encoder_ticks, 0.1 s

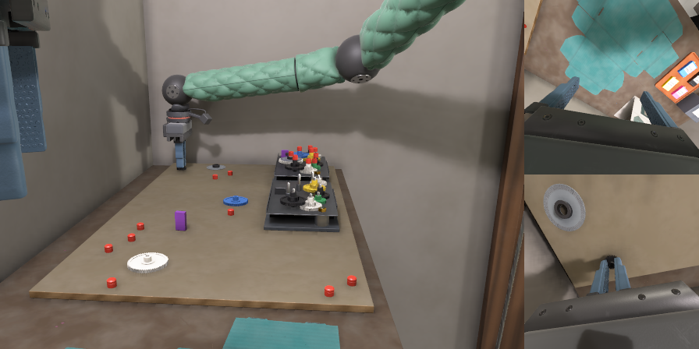R joints -12 62 18 65 63 -82 -6, 468 -1007 837, 0 0 -100, 42 91 0, 12. L joints 79 28 -85 102 80 -92 74, 739 -13 1093, 0 0 -100, 0 100 0, 110. Torso joints 836. Base. Camera 693 297 1153, -33 -91 -26, -94 34 0
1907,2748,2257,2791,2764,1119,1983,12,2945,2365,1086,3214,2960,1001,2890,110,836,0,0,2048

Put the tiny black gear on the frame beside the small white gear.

1844,2745,2323,2857,2765,1091,2010,0,2946,2365,1086,3215,2961,1000,2890,110,836,0,0,2048
